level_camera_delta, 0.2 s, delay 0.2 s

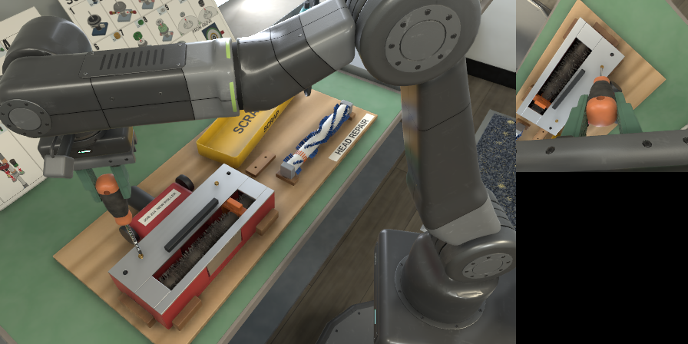R -235 474 402, 0 100 0, -99 0 -14, 31. Base. Camera 1600, -3 74 67, 100 3 0

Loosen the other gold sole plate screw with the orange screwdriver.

R500508500500533501491 B500500500
